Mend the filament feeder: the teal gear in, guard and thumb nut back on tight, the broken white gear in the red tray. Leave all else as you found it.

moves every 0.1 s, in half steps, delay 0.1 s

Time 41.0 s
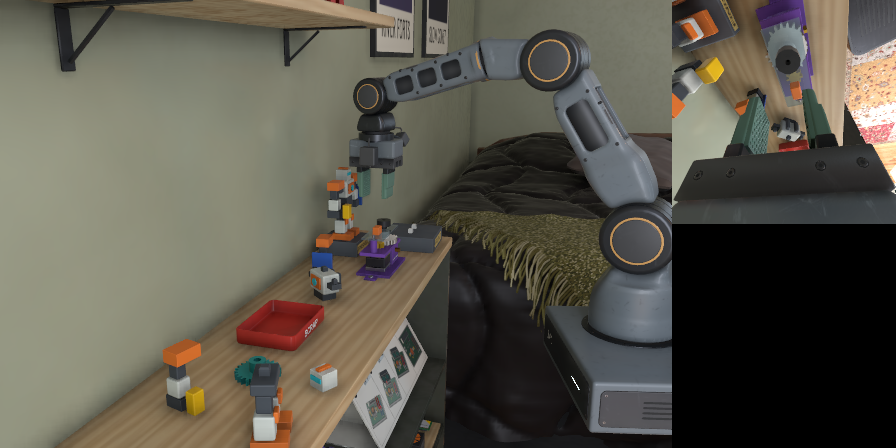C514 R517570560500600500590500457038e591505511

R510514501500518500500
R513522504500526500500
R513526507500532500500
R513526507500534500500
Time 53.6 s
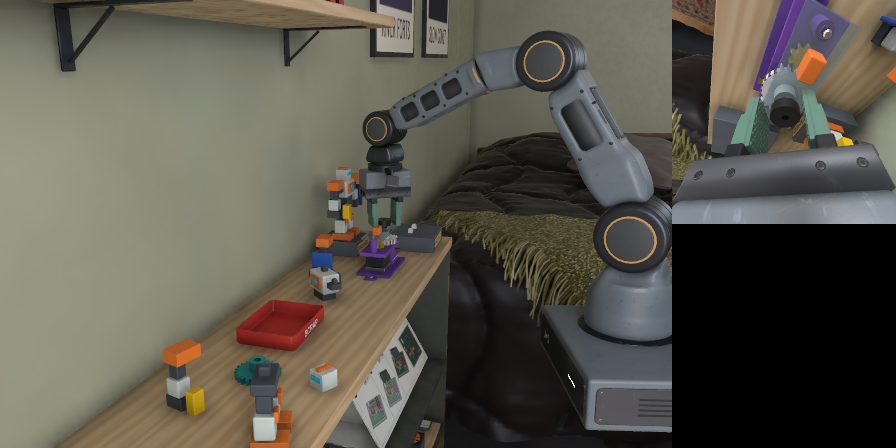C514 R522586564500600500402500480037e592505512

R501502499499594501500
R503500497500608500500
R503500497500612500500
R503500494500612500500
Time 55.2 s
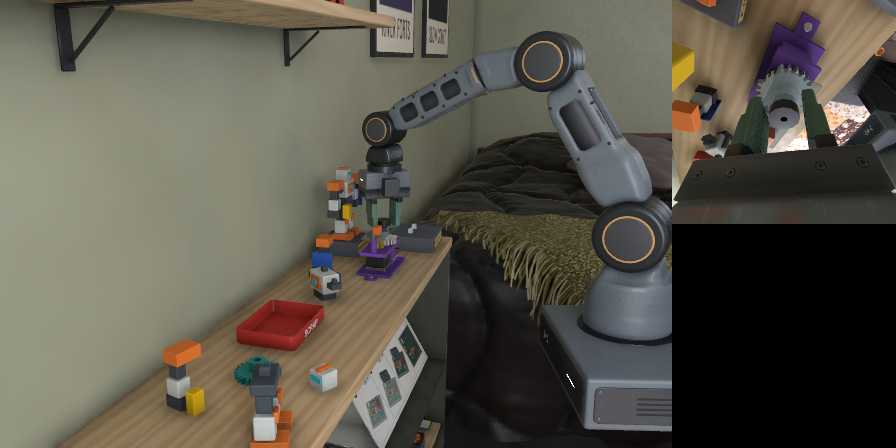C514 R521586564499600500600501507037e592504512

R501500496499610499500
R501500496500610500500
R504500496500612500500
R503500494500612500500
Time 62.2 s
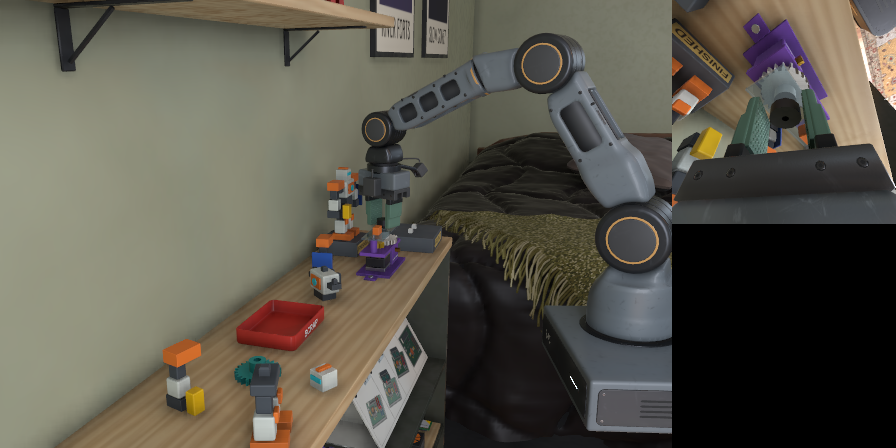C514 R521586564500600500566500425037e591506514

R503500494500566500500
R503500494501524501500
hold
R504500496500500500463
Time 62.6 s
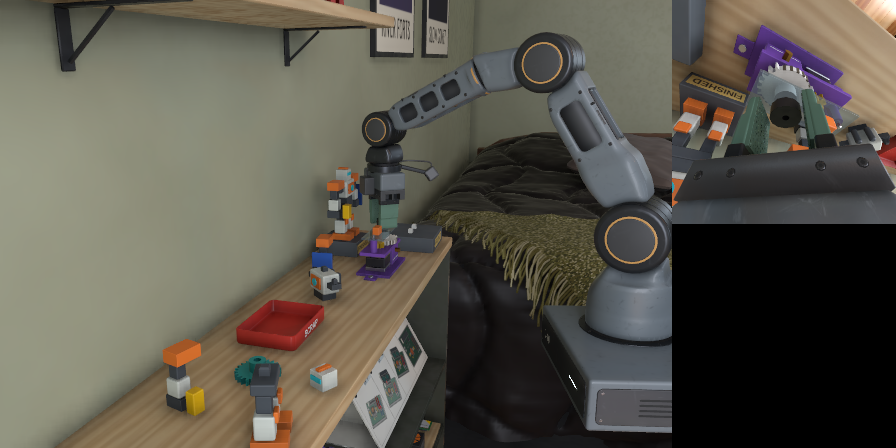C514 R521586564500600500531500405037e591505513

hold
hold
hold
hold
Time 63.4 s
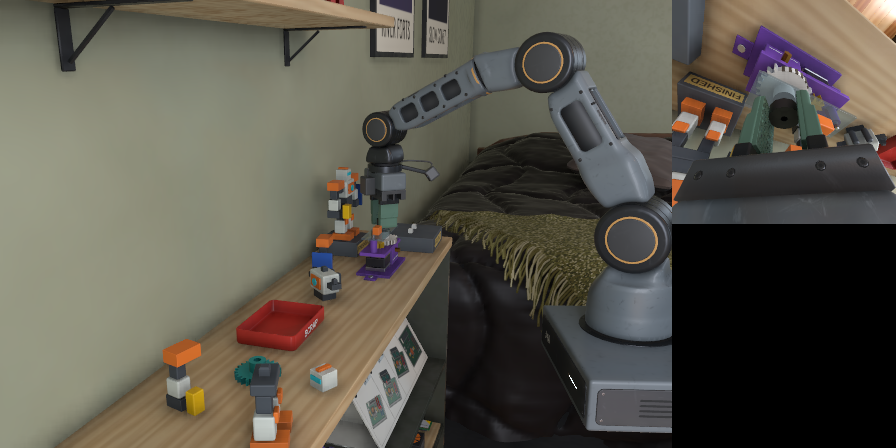C514 R521586564500600499536500407027e591505513

R503500497501412501500
R503500497501396501500
R503500497501390501500
R503500497503390503500
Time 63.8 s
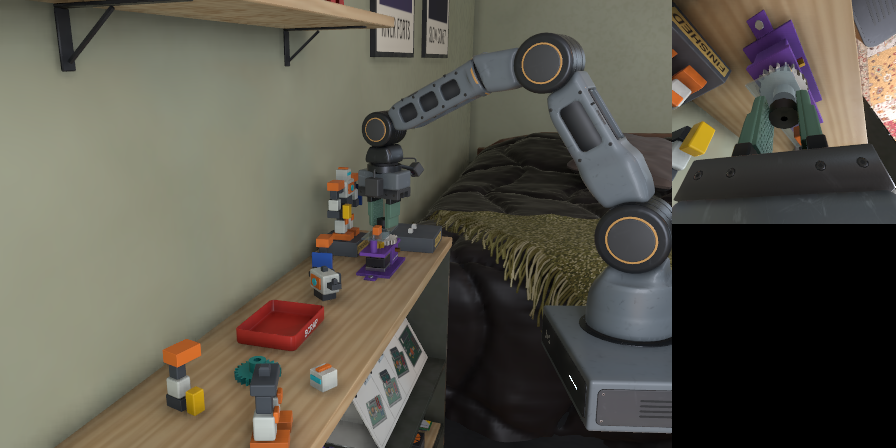C514 R521586564500600499591499458027e591505513

R503500497503390503500
R503500497501390501500
R503498497501390501500
R503498497501388501500
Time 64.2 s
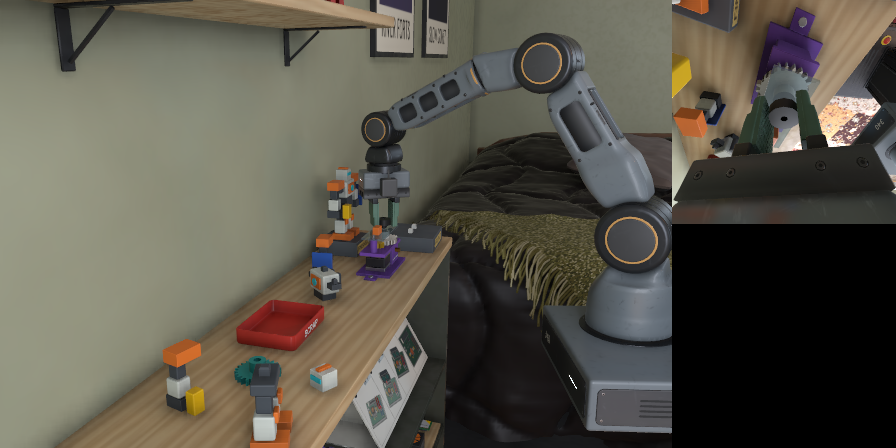C514 R521586564501600500593500537027e591505513

R503498497501388501500
R503498497501390501500
R503498497501390501500
R503498497501390501500
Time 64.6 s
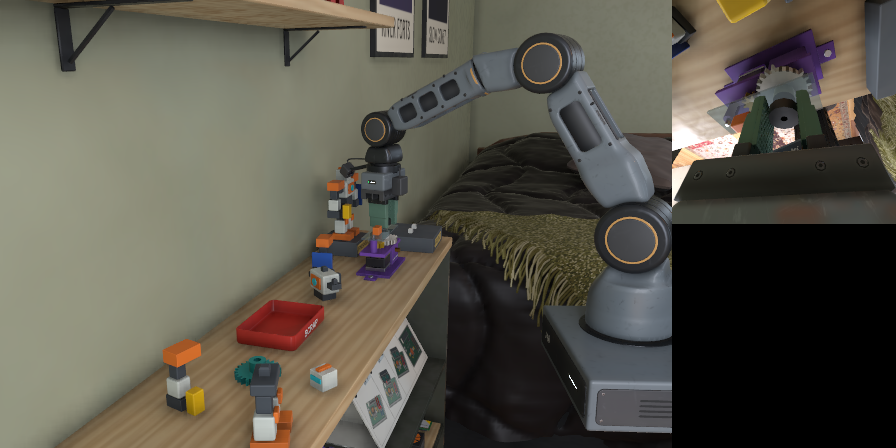C514 R521586564501600500536500593027e591505513

R504498498501388501500
R504498498501388501500
R504498498501390501500
R504498498501390501500
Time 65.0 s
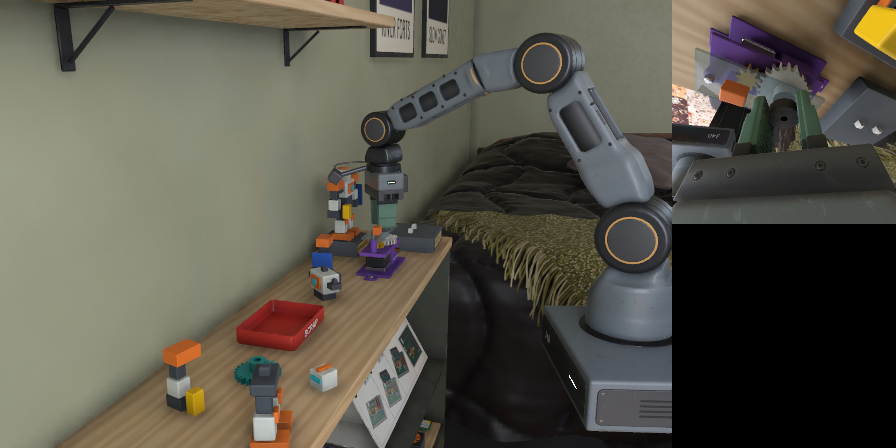C514 R521586564501600500465501594027e591505513

R504498498501390501500
R504498498500390503500
R504498498500388503500
R503498500500392503500
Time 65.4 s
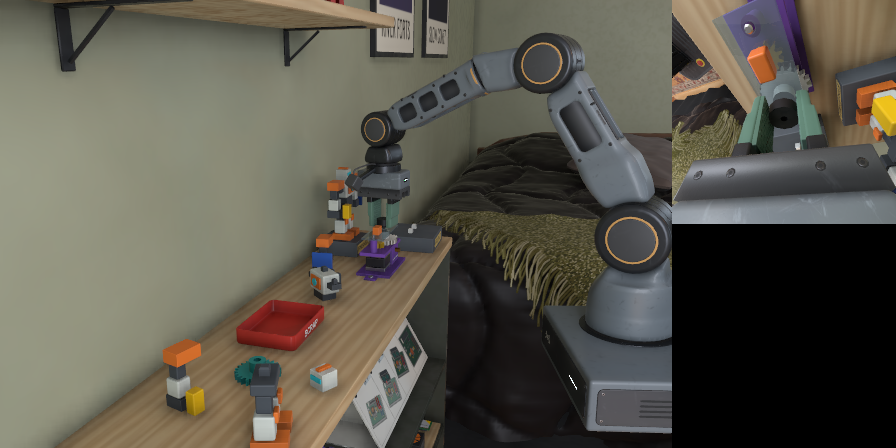C514 R521586564501600499408501539027e591505513

R503498500500404503500
R503498500500420503510
R503498500500452503500
hold
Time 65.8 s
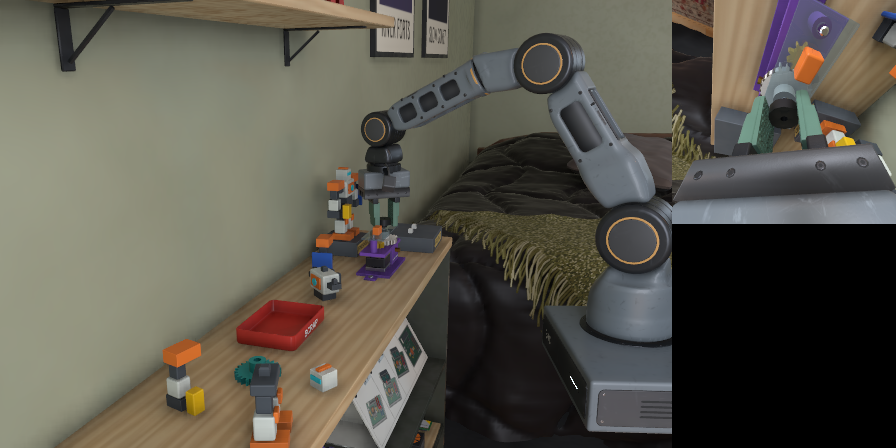C514 R521586564501600500403501474027e590506513

hold
hold
hold
R501502496
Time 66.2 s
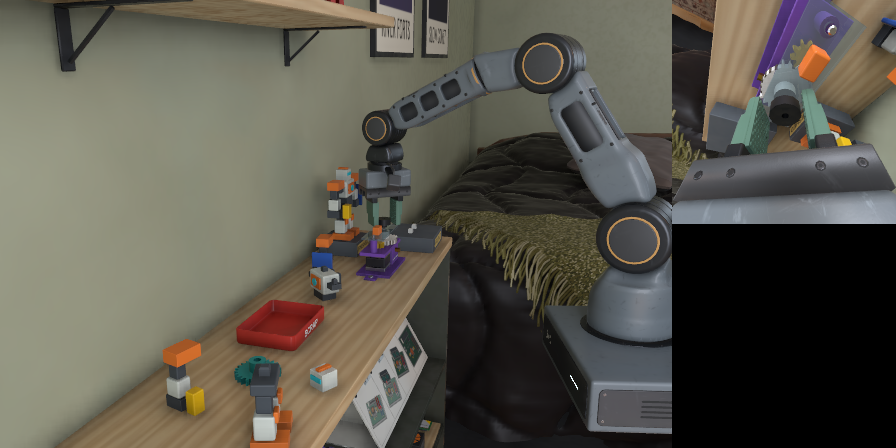C514 R521585564500600500404500472037e591506514

hold
hold
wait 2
R503500494501516501500
R503500494500536500500
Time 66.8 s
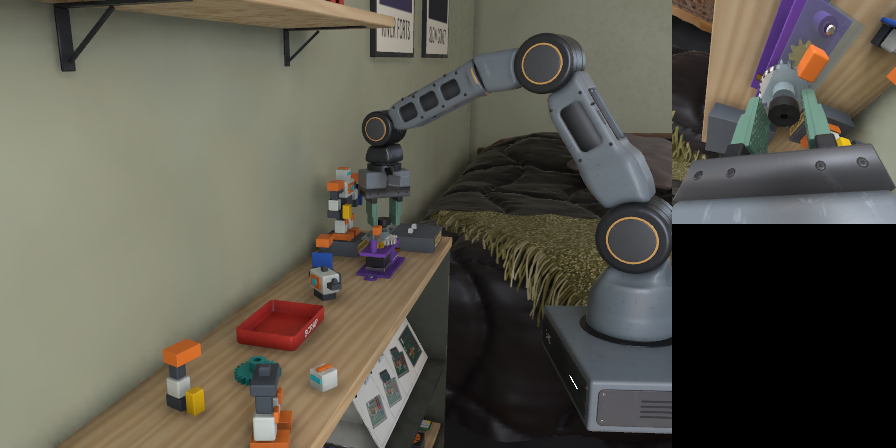C514 R521586564500600500404500473037e591506514

R504500496500568500500
R504500496500596500500
R504498496500608500500
R503500494500610500500
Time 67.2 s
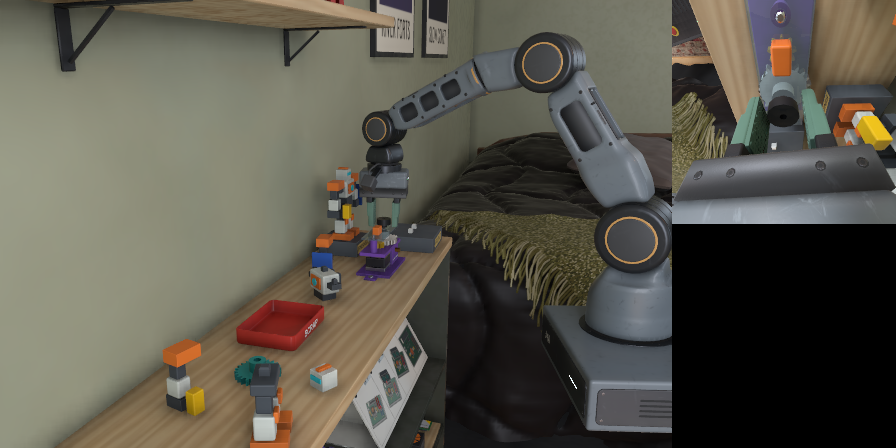C514 R521586564500600500407500538037e591505513

R503500494500612500500
R503500494500612500500
R504500496500612500500
R504500496500610500500
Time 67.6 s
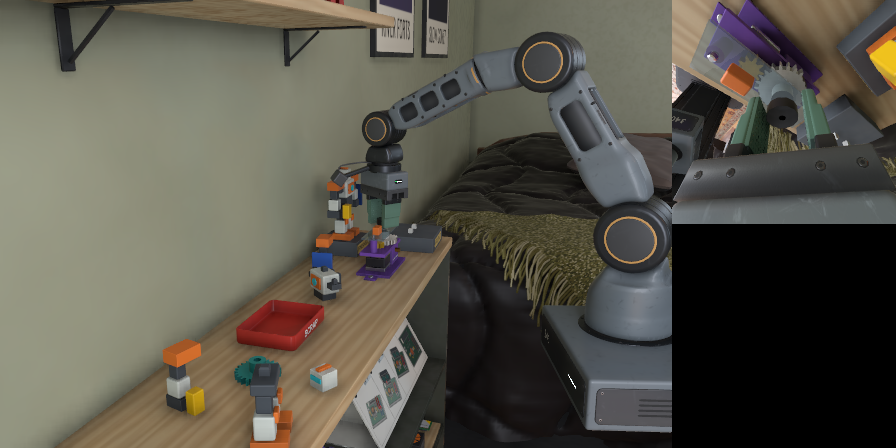C514 R521586564500600500465500594037e592505513

R503498494499610501500
R503498494499612501500
R504500496499612499500
R504500496499612499500
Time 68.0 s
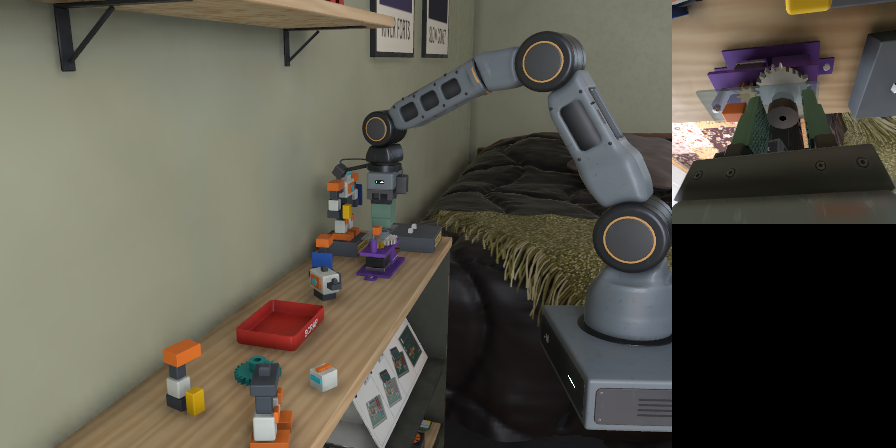C514 R521586564499600500536500593037e592505512

R503500494500612500500
R503500494500610500500
R503500494500610500500
R503498494500612500500
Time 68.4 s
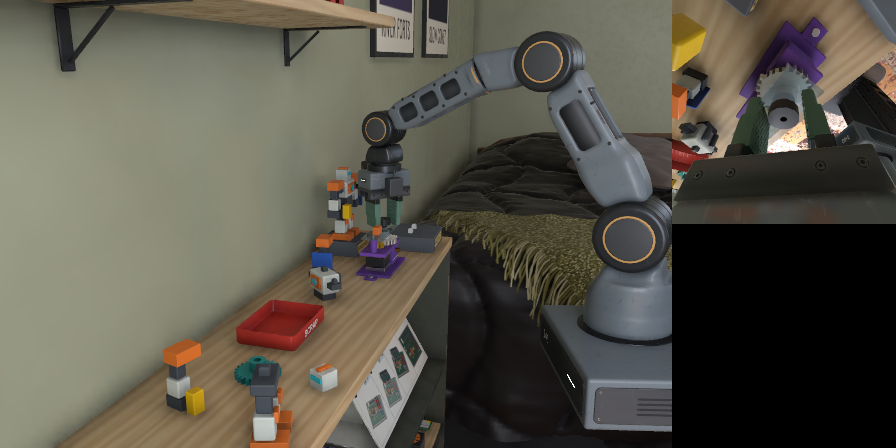C514 R521586564500600500596500528037e592505512

R503498494500612500500
R504500496500610500500
R504500496500610500500
R503500497500612500500
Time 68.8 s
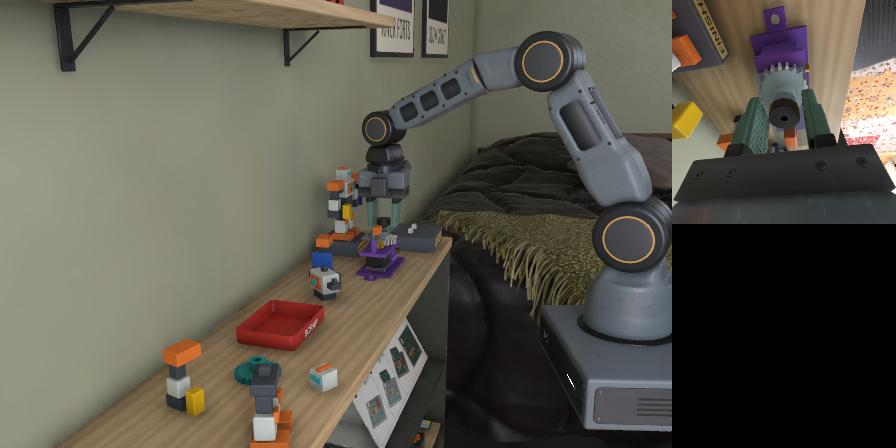C514 R521586564500600500591500458037e592505512

R501500496500612500500
R501500496500604500500
R503500494500566500500
hold
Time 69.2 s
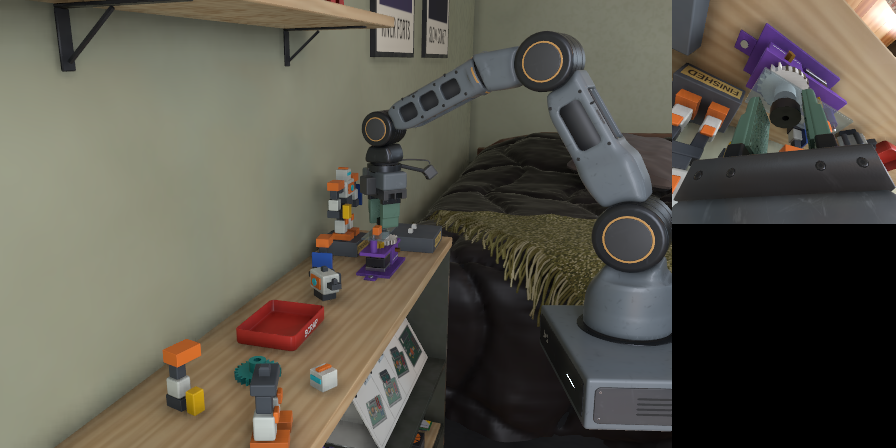C514 R521586564500600500536500407037e592505512

hold
R501500496501500501463
hold
hold
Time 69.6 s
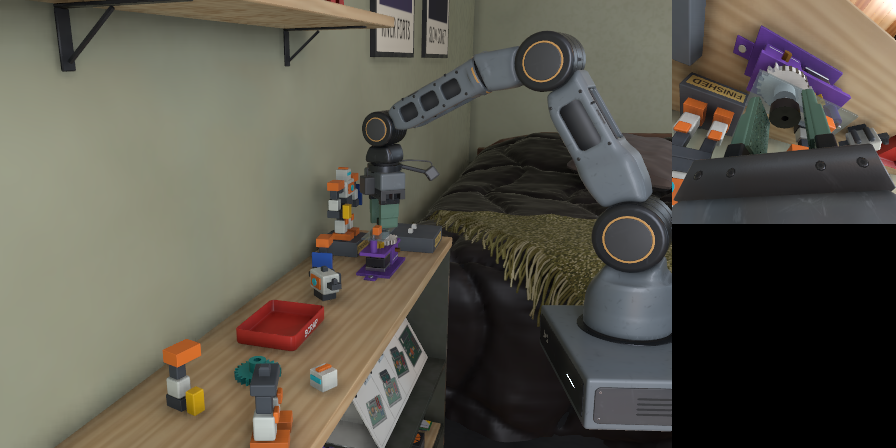C514 R521586564500600500531500405037e592504512

hold
hold
R504498496500500500500
R503498497
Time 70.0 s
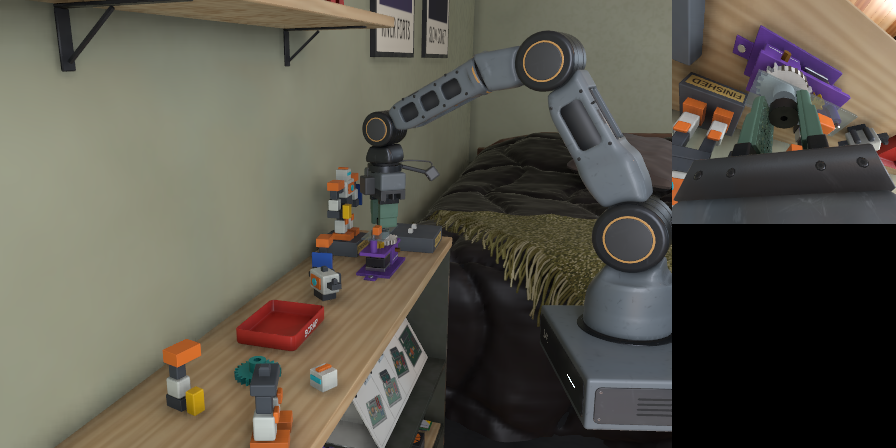C514 R521586564500600500532500405027e592504512

hold
R503498497500494500500
R503498497500468500500
R503498497501438501500
R503498497501412501500
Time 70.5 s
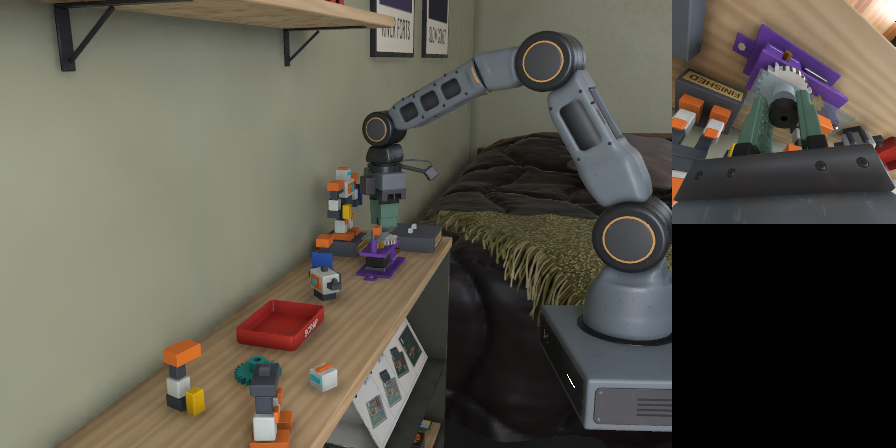C514 R521586564500600500546500411027e592504512

R503498497503396500500
R503498497503390500500
R503498497501390501500
R503498497501390501500
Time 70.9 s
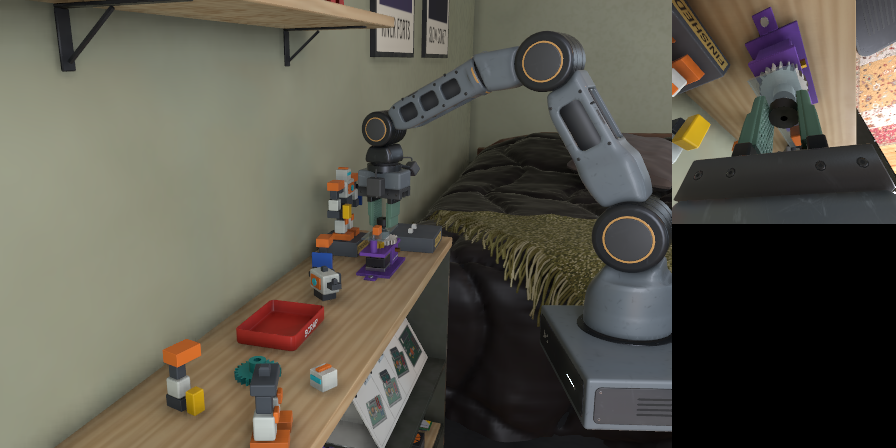C514 R521586564500600500591500458027e592505512

R503498497501390501500
R503498497501390501500
R503498497501390501500
R503498497501388501500
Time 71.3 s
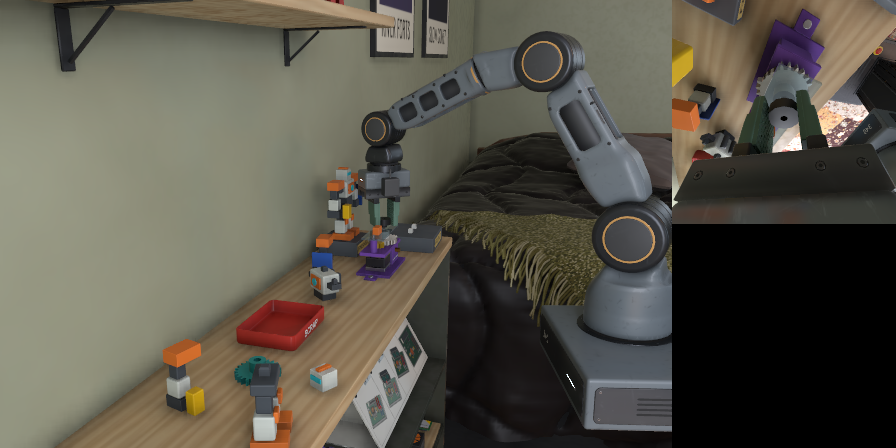C514 R521586564501600500593500538027e592505512

R503498497501388501500
R503498497501390501500
R503498497501390501500
R503498497501390501500
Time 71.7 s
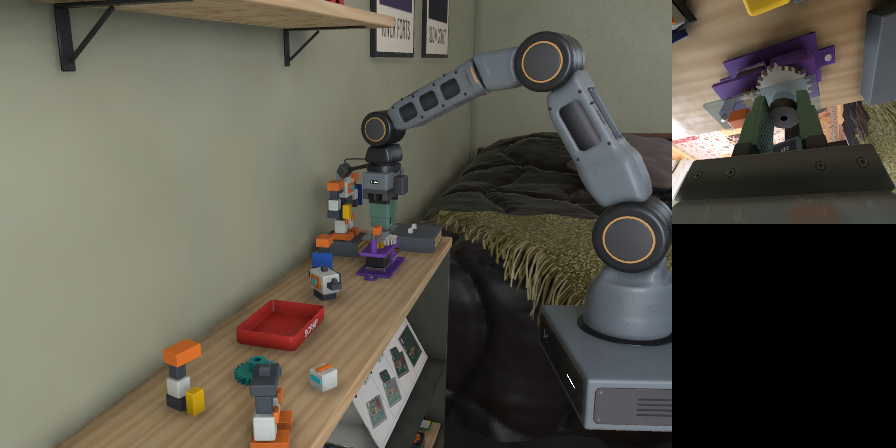C514 R521586564501600500536500593027e592505512

R503498497501388501500
R503498497500388503500
R503498497500390503500
R503498497501390501500
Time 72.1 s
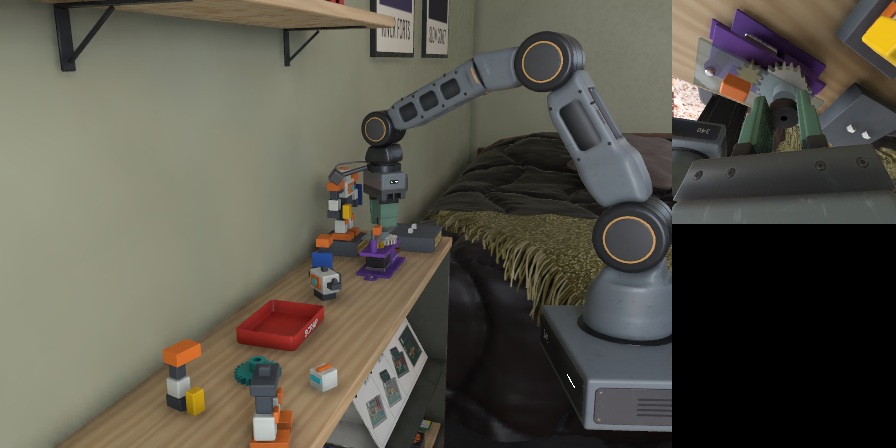C514 R521586564500600499447501585027e592505512

R503498497501390501500
R503498497501390501500
R503498497501392501500
R503498497501402501500
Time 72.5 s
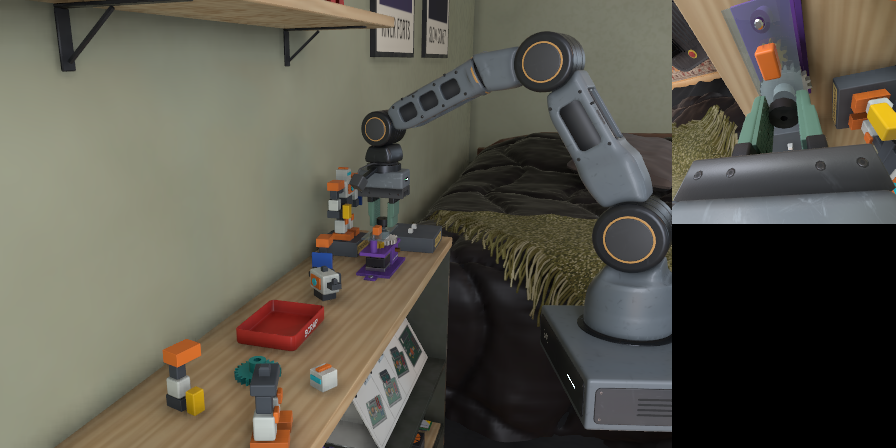C514 R521586564501600499402501519027e592505512

R503498497501420501510
R503498497501454501500
R503498497500482503500
hold
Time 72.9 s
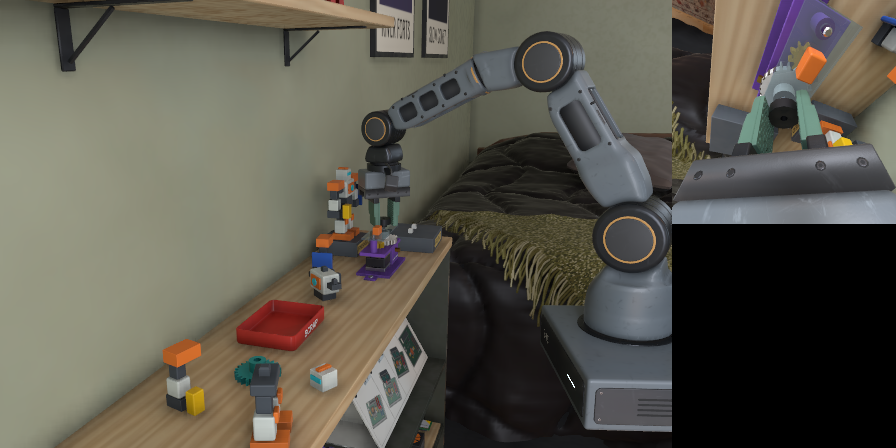C514 R521585564500600500404500472035e592505512

hold
hold
R503500494501518499500
R503500494501538499500
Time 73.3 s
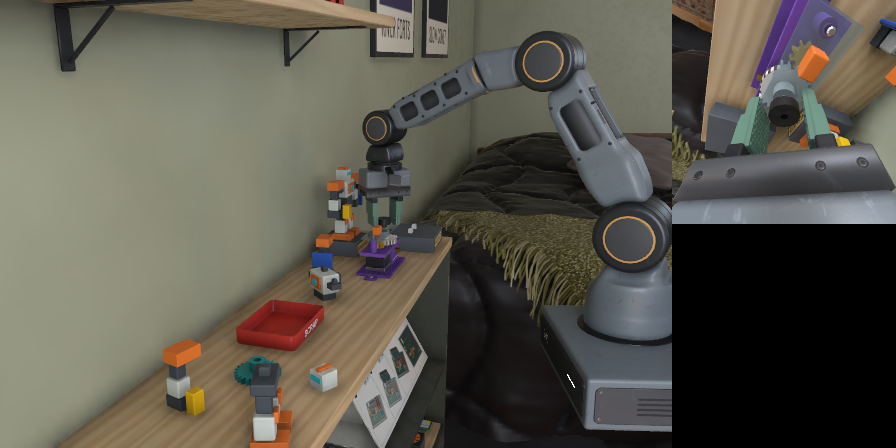C514 R521585564500600500404499471037e592505512

R503500494500566500500
R504500496500590500500
R504500496500602500500
R503500494500604500500
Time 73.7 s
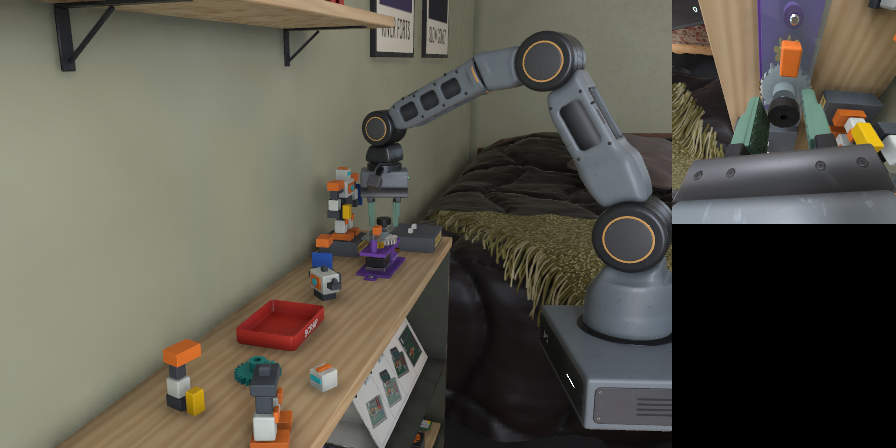C514 R521585564500600500401500516037e592504512

R501500496500606500500
R501500496500606500500
R501500496500604500500
R503500494500604500500
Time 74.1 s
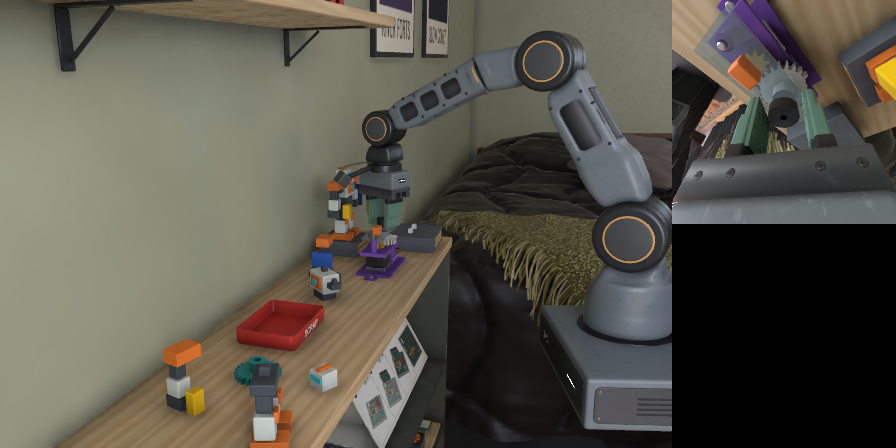C514 R521586564500600500449500586037e592504512

R504500496500604500500
R503500497500606500500
R501498496500606500500
R501500496500604500500
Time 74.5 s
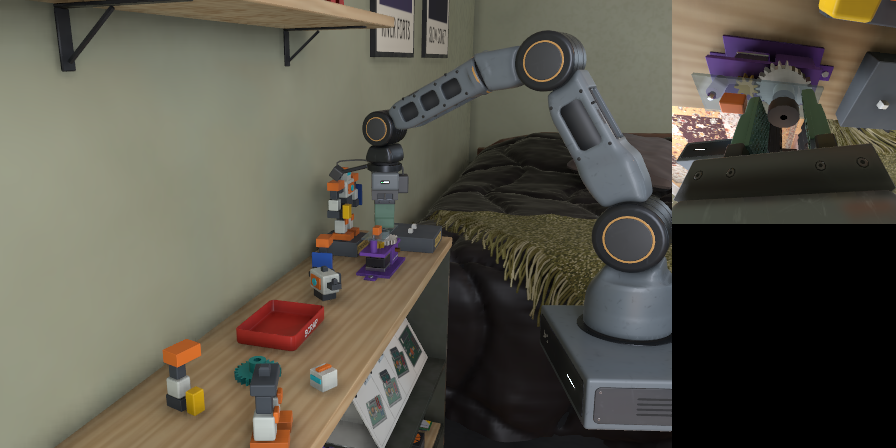C514 R521585564500600500525500597037e592504512

R503500494500604500500
R504500496500606500500
R503500497500606500500
R503500497500604500500
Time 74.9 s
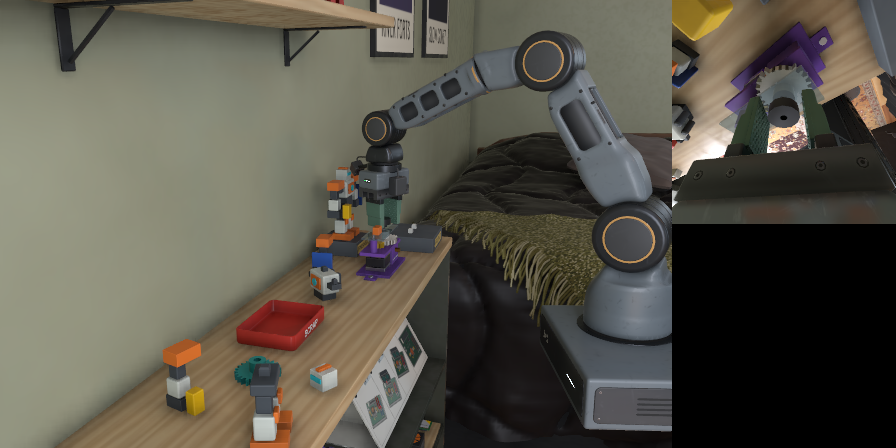C514 R521585564500600500580500560037e592504512

R501500496500604500500
R503500494500598500500
R503500494500562500500
hold
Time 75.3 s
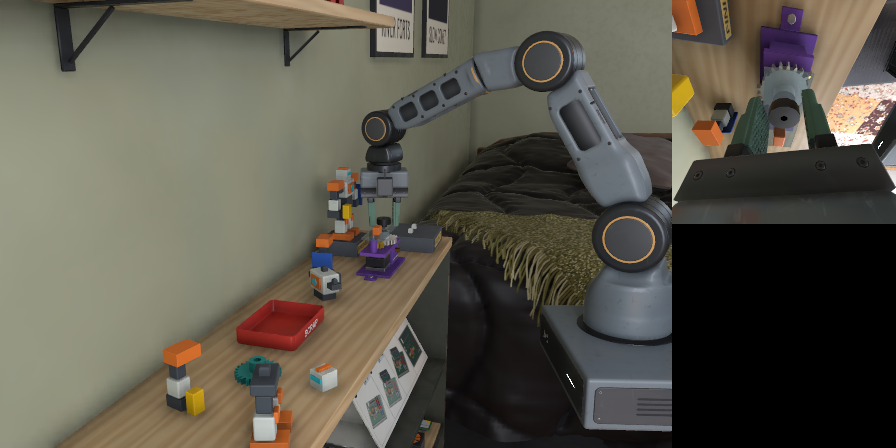C514 R521586564500600500599500489037e592504512

R501500496501504501500
R501500496501500501463
hold
hold
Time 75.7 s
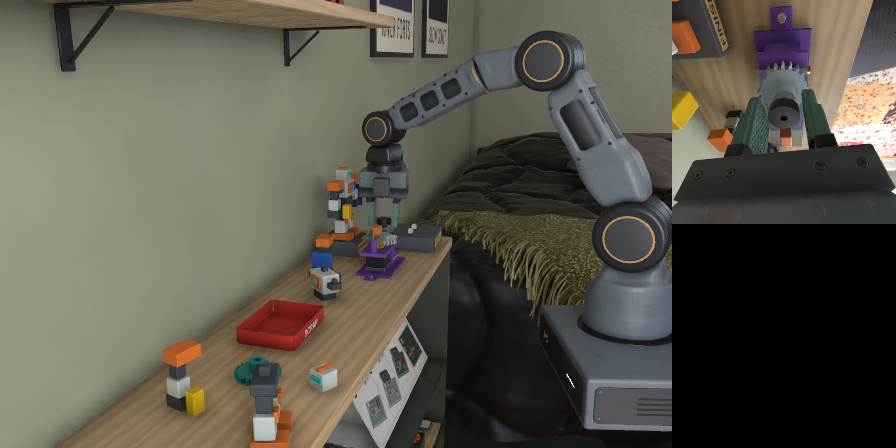C514 R521586564500600500598500479037e592504512

hold
hold
hold
R503500497500496500500
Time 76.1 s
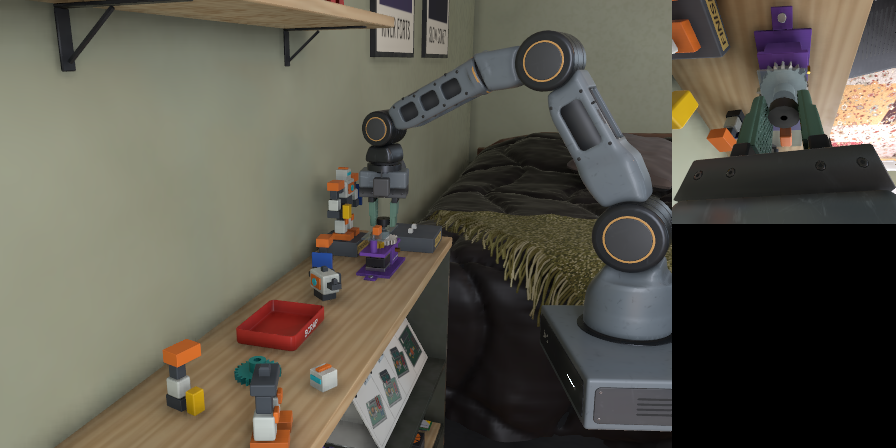C514 R521586564500600500598500479029e592504512

R503498497500472500500
R503498497500444500500
R503498497500422500500
R504496496501410499500
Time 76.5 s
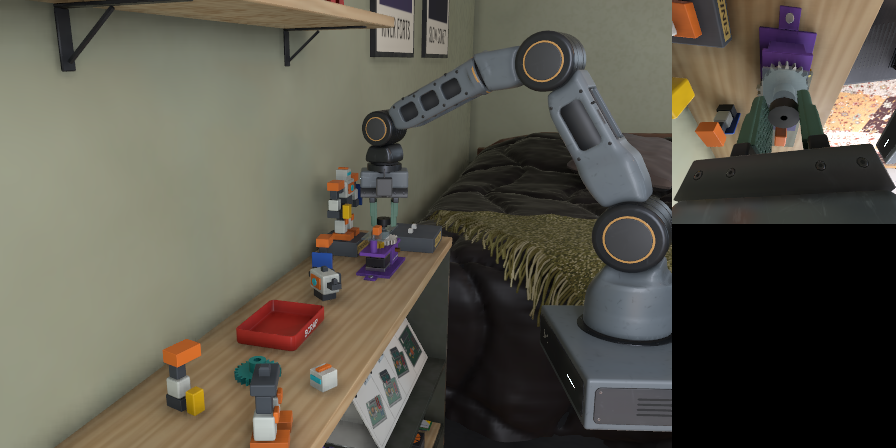C514 R521586564500600500600500500029e592504512

R504496496501404499500
R504496496500402500500
R504494496503402500500
R503494497503402500500
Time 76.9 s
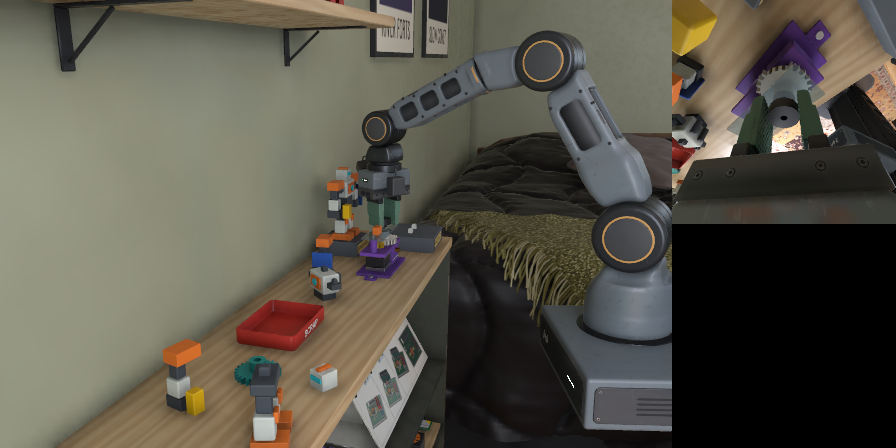C514 R521585564500600500577500564029e592504512

R503494497501402499500
R503492497503402500500
R503492497501402501500
R504490496503404500500
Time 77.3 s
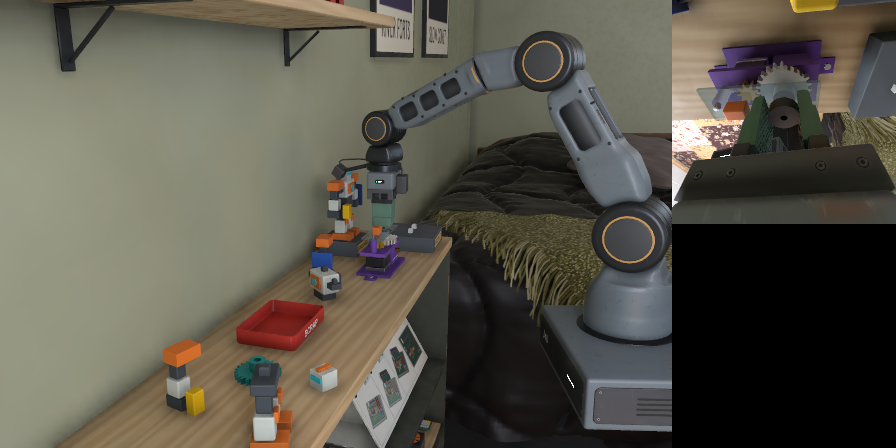C514 R521585564500600500515500599029e592504512

R503490497503414500500
R503498494500430500500
R501504496500458500500
R503502497
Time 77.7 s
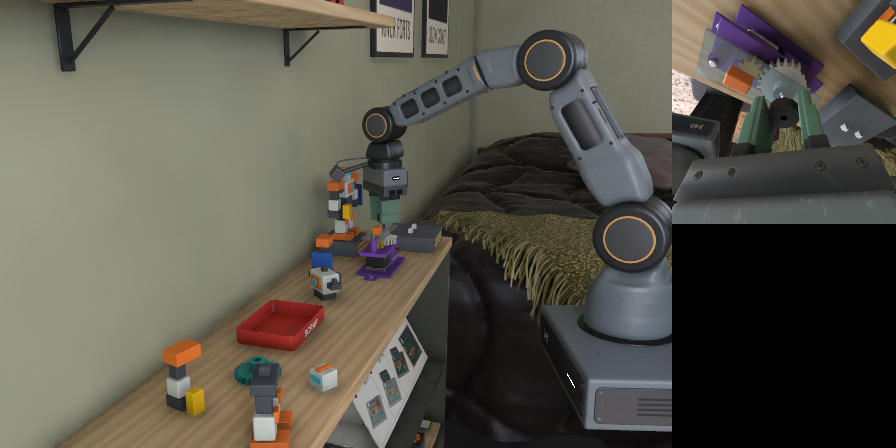C514 R521584564500600500454500589029e593504512

hold
hold
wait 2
R500502497
R499504499
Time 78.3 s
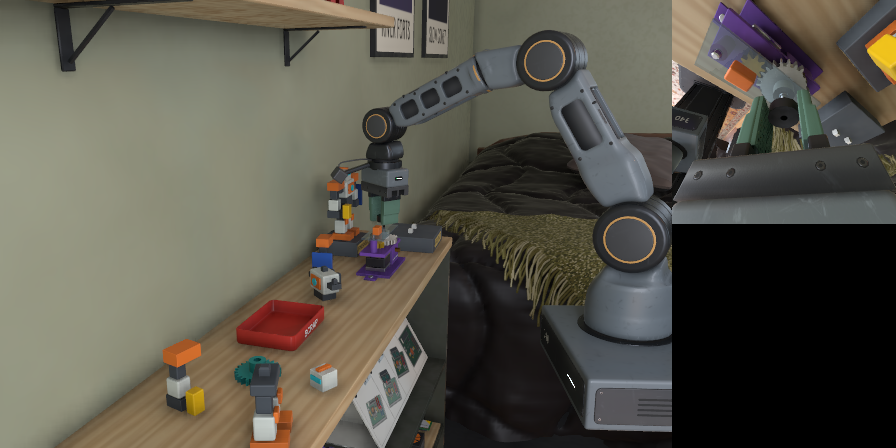C514 R521584564500600500448500586029e592504512

hold
hold
R500494500
R501488499
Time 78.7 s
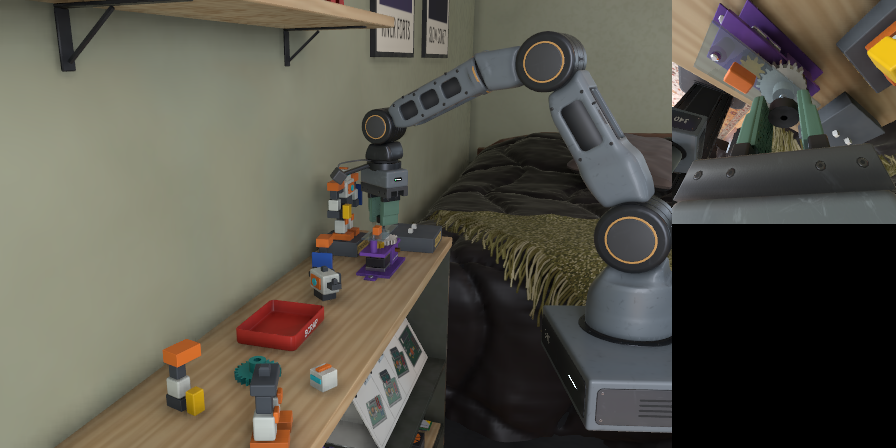C514 R521584564500600500448500586029e591505513

R501482499500502500500
R504480493500504500500
R506486476500506500500
R509494454500510500500
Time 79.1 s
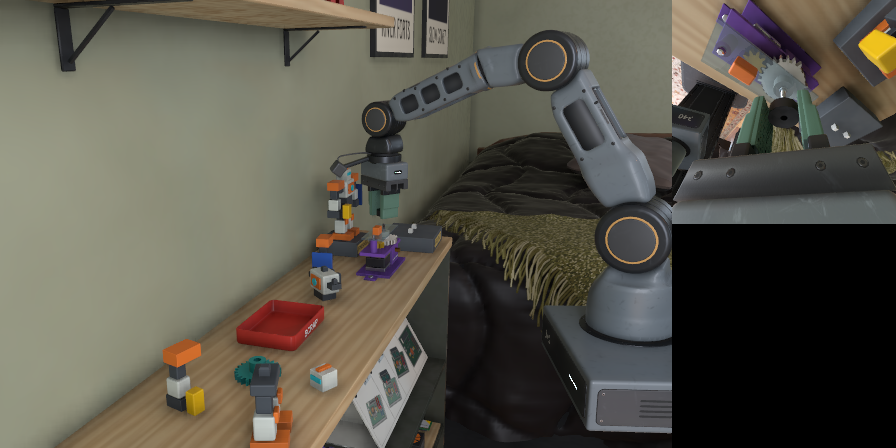C514 R521581564500600500450500587029e592504512

R514498426500516500500
R519500403500522500500
R521512392500528500500
R521530392500532500500
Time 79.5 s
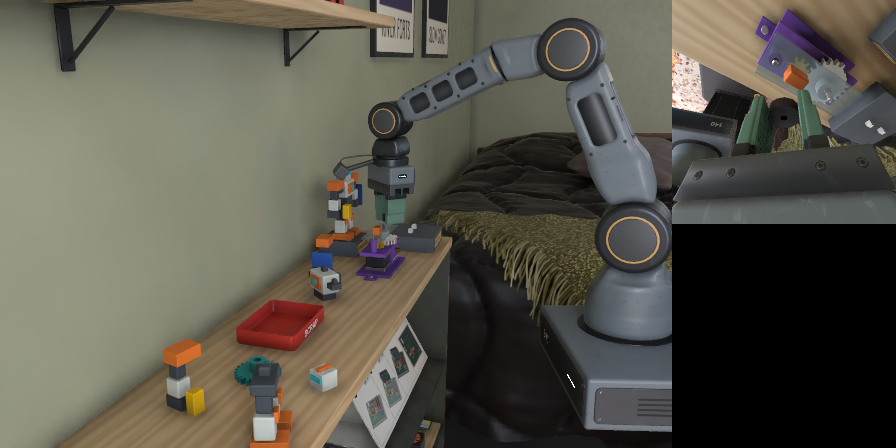C514 R524581548500600500462500593029e598501505

R516560414500532500500
R510586444500532500500
R502596474499528499500
R497588497499522499500
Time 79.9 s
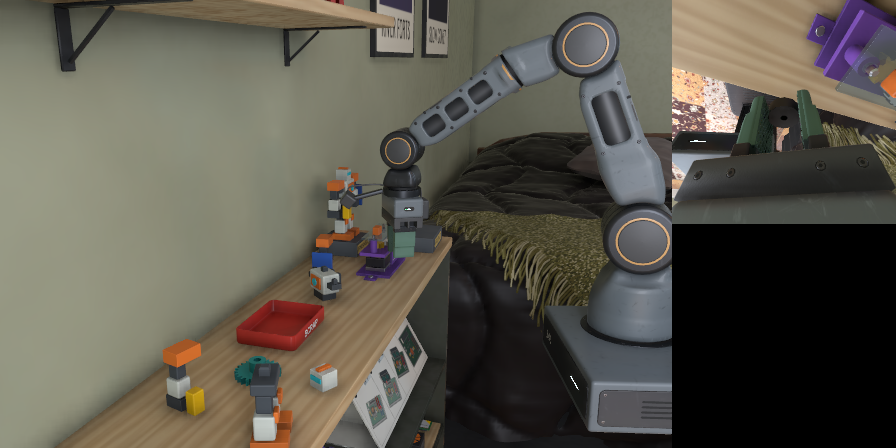C514 R527594532500600501485499599029e599499501

R495566509499512499500
R495544514499506499500
R492530517
R496520510499502501513
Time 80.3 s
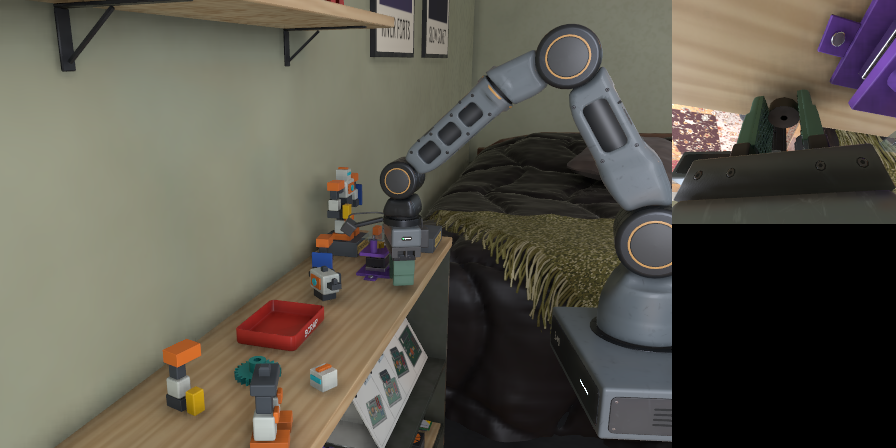C514 R527606532501600501493499600029e589504505

R497506500
R499506499499498499500
hold
hold
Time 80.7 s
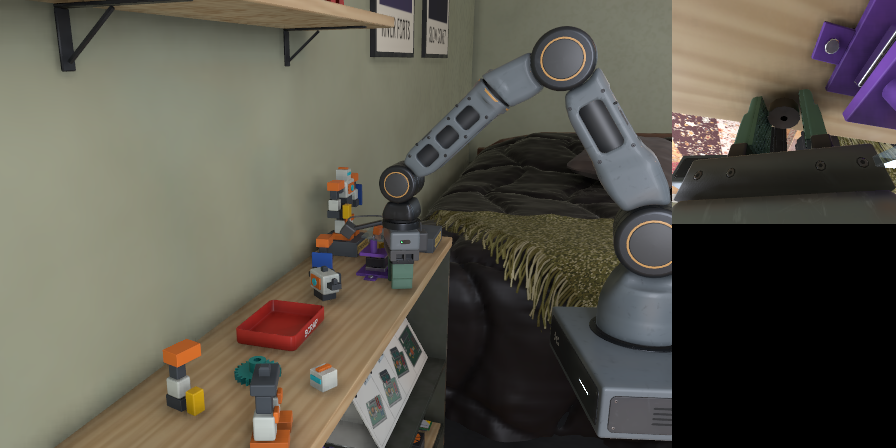C514 R527607532500600501494499600037e588505506

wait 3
R500498500
R500490500
R499472499500500500500
R499452499499504501500
